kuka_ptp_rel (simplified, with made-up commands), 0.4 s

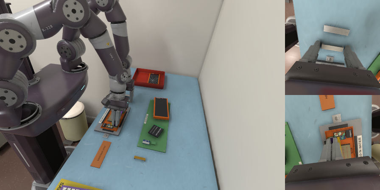R joints -38 26 29 102 -20 35 -30, 339 -24 31, -1 -25 -97, -100 8 -1, 6. L joints -1 18 33 120 1 10 -94, 332 182 16, 0 0 -100, 100 -8 0, 69. Torso joints 653. Base. Camera 494 -506 540, -7 82 -57, 99 13 7

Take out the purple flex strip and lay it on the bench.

R: PTP_REL {A1 -0.07, A2 -1.81, A3 -0.89, A4 0.88, A5 0.83, A6 1.72, A7 -0.95}
R: GRIP(0.2)
L: PTP_REL {A1 -0.05, A2 -3.28, A3 -1.84, A4 1.71, A5 -0.24, A6 3.39, A7 0.30}
